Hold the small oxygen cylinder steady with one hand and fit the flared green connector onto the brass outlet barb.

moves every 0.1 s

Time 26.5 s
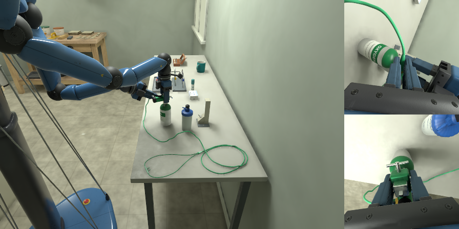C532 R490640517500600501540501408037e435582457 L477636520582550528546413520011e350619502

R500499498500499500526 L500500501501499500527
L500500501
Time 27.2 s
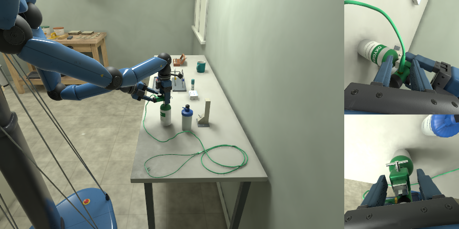C532 R490640516500600501540501408063e435583457 L477636521582550529546413519038e350619502

R499496500 L496497498
R499491500 L491494497
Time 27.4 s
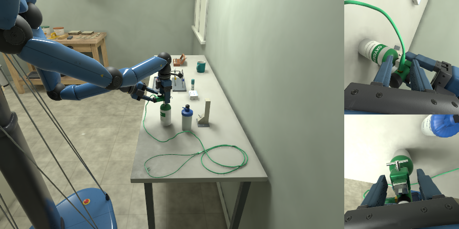C532 R490639516500600501540501408063e435583457 L476635520582550529546413519038e349619502

R499480500 L483490496
R499469499 L476487495
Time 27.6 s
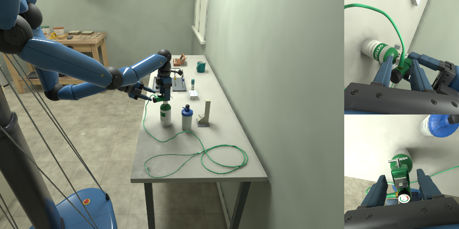C532 R490634516500600501540501408063e435583457 L472633519582550529546413519038e346619502

R499461499501500499500 L472484496
R499458498504500497500 L470483498
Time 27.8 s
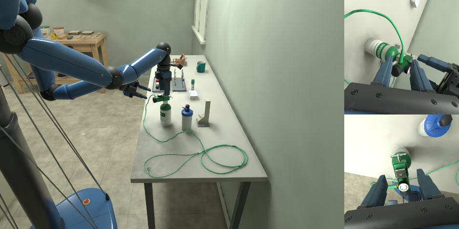C532 R489625516502600502540502409063e436582457 L465629518582550529546413519038e341619502

R497463496509500492500 L474485500
R495470494514500488500 L479488501
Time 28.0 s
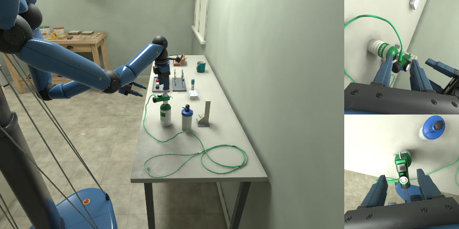C532 R489617515509599511541506409063e434586455 L459626519582550529546413519038e335619502

R493476492514500488500 L484492501
R492481490511500490500 L489494501
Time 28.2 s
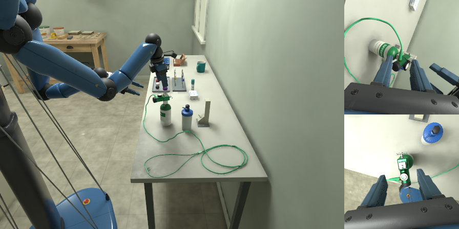C532 R487612513518596521542512410063e430593451 L456625519582550529546413519038e332618502

R493489492507500493500 L494496501
R496496496
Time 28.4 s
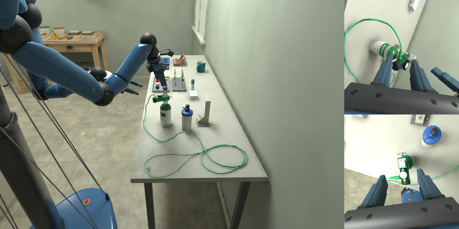C532 R485610511522594525542514410063e427596447 L455624519582550529546413519038e331618502

L500500501
hold
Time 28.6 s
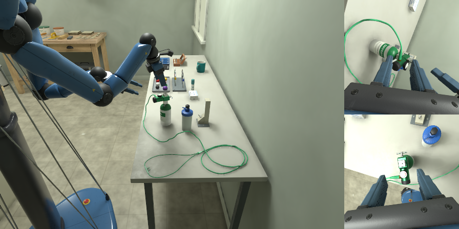C532 R485610512522594525542514410063e426597447 L455624519582550529546413519038e331618502

L500500500
hold
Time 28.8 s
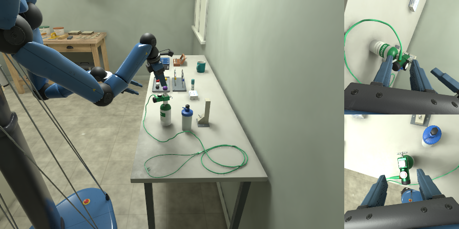C532 R486610512522594525542514410063e427597447 L455624519582550529546413519038e331618502

hold
L499499499
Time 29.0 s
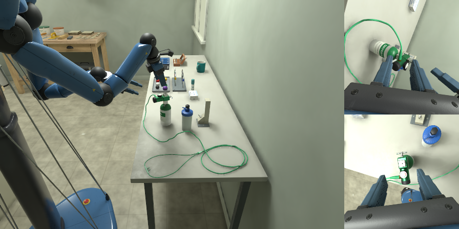C532 R485610511522594525542514410063e427597447 L455624519582550529546413519038e331618502

hold
hold
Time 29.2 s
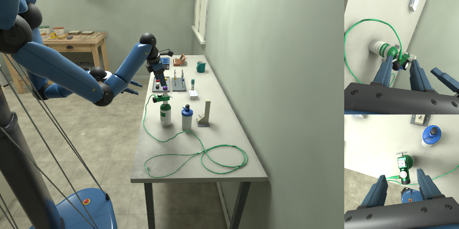C532 R485610512522594525542514410063e427597447 L455624519582550529546413519038e331618502

hold
hold
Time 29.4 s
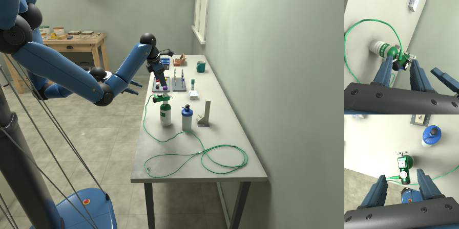C532 R486610512522594525542514410063e427597447 L455624519582550529546413519038e331618502

hold
hold
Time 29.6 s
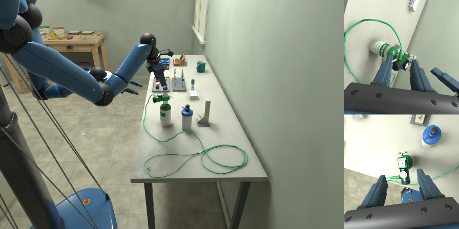C532 R486610512522594525542514410063e427597447 L455624519582550529546413519038e331618502

hold
hold
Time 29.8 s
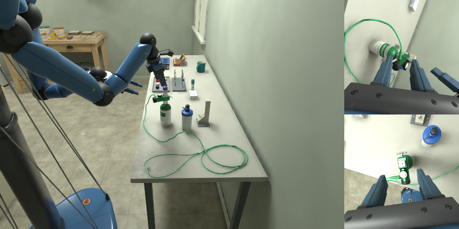C532 R485610512522594525542514410063e427597447 L455624519582550529546413519038e331618502

done
